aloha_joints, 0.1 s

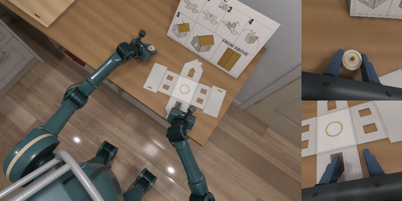R joints 43 30 -49 112 -158 81 45, 550 -110 796, 70 13 -70, 18 -98 -1, 49. L joints 53 17 -28 67 -147 65 2, 717 191 802, 69 -20 -70, -28 -96 0, 36. Torso joints 250. Base. Camera 251 -123 1765, 24 16 -96, 56 -83 0
[0.919, 0.300, -0.482, 1.175, -2.574, 1.133, 0.038, 0.33, 0.752, 0.526, -0.855, 1.952, -2.753, 1.411, 0.791, 0.44, 0.250, 0.000, 0.000, 0.000]

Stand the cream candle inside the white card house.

[0.918, 0.300, -0.481, 1.173, -2.572, 1.130, 0.036, 0.24, 0.749, 0.523, -0.857, 1.948, -2.744, 1.409, 0.792, 0.28, 0.250, 0.000, 0.000, 0.000]
